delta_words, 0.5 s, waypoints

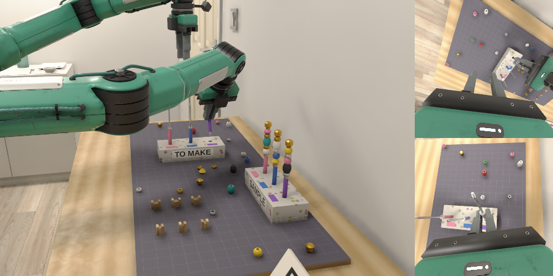R 6 320 1048, -22 85 48, 91 -1 42, 9. L -74 164 1173, 0 100 -1, 48 -1 -88, 32. Base. Camera 450, 0 35 94, 100 0 0

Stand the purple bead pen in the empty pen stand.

R right 1 down 3 away 2 cw 1 close 9 L right 0 B500500500
